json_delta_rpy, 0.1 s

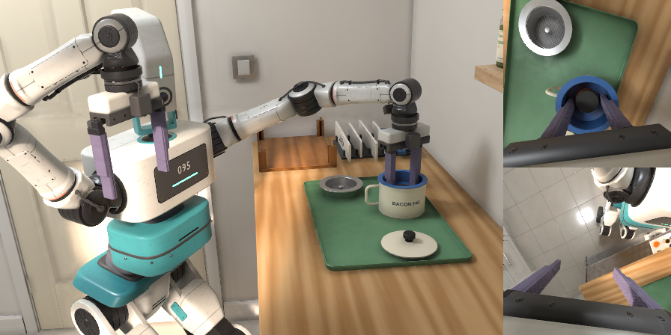R 313 -310 305, 0 0 -100, 0 100 0, 128. L 599 350 73, 0 0 -100, 56 83 0, 64. Base. Camera 992 -943 658, -52 77 -36, 84 54 -7

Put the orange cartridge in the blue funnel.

{"left": {"position": {"x": 0.0, "y": 0.1, "z": 7.8}, "grip": 0.54}}
